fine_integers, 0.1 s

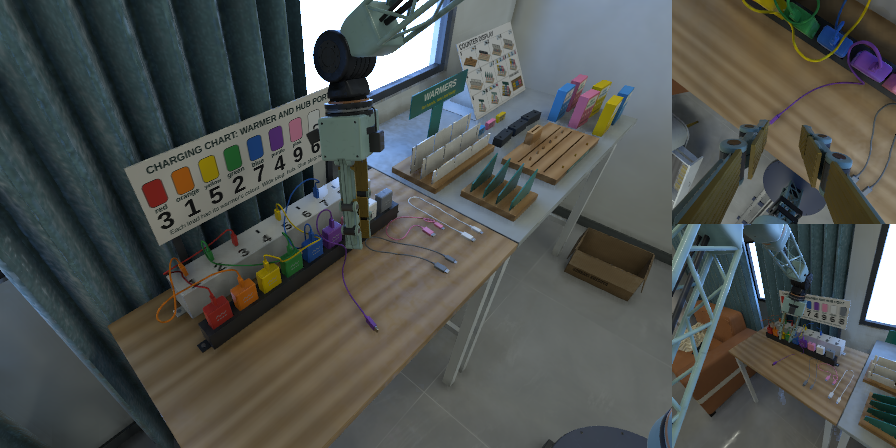R 773 278 194, -29 19 -94, 38 -87 -30, 46. Camera 370 715 744, 55 -51 -66, -69 -72 -2
77277,27808,19380,-27941,-6274,3635,4580

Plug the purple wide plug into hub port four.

75467,29072,18517,-28540,-4449,5310,4579
